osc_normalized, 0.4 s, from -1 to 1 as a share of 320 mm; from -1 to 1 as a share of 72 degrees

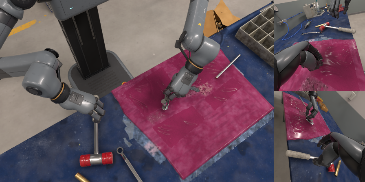R 526 -215 109, 0 -1 -100, 72 69 0, 45, tips 17 16 123, 26 77 125, 6 78 124, -15 78 121. L 591 82 42, -28 -20 -94, -59 81 0, 0, tips 17 -40 122, 24 -54 124, 6 -52 124, -14 -42 56. Camera 873 -242 862, -38 24 -89, 54 84 0

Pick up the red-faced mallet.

[-0.017, 0.028, -0.080, -0.001, -0.001, 0.174, 0.06, 0.000, 0.000, 0.000, 0.000, 0.000, 0.000, 0.000, 0.000, 0.000, 0.000, 0.000, 0.000, -0.001, 0.045, 0.001, -0.102, 0.171, -0.108, 1.00, 0.000, 0.000, 0.000, 0.000, 0.000, 0.000, 0.000, 0.000, 0.000, 0.000, 0.000, 0.000]
